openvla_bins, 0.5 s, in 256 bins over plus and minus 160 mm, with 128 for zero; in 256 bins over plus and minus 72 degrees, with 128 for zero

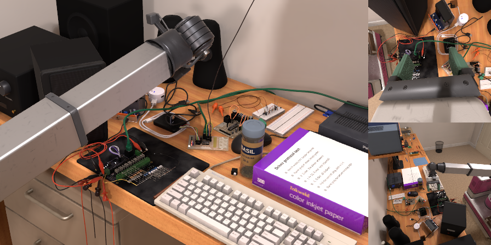R -65 -118 1463, -46 37 81, 63 -51 59, 79. Camera 1661, 1 -84 -53

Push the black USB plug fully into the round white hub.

101 102 216 122 114 122 206
